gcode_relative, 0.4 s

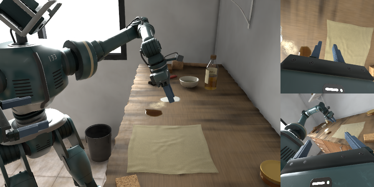R 348 -111 1119, 4 100 -7, 97 -5 -24, 110. L 429 376 1027, 31 22 -93, 62 -79 2, 36. Camera 960 -298 1417, -66 63 -40, 70 72 -2

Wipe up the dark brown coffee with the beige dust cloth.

T2 G91 G1 X1.0 Y-4.9 Z-56.0 A-1.7 B3.2 C4.3 S35.8
